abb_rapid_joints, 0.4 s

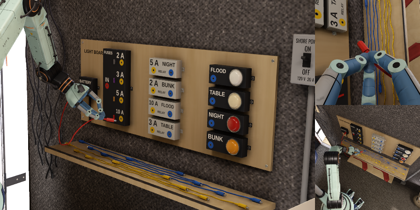R joints -44 33 103 105 -58 132, 492 241 203, 63 -43 -64, -54 34 -77, 0, tips 0 -3 147, 6 3 149, -3 6 148. Torso joints 246. Base. Camera -320 -1475 583, 52 84 -18, 85 -52 2
MoveAbsJ [-44.3,32.5,103.4,104.6,-57.8,131.8], vmax, fine, tool0;
g_MoveTo 0.0;
Set_thumb [0.0,-2.7,147.3];
Set_index [6.5,3.5,148.6];
Set_middle [-3.5,5.5,148.4];
Set_torso [245.7];
Set_base [0.0,0.0,0.0];

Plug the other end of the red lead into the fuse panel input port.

MoveAbsJ [-48.9,24.0,109.0,93.5,-48.5,125.1], vmax, fine, tool0;
g_MoveTo 72.8;
Set_thumb [0.0,38.2,107.8];
Set_index [-40.4,-23.6,85.8];
Set_middle [41.6,-24.3,84.9];
Set_base [0.1,0.0,0.0];
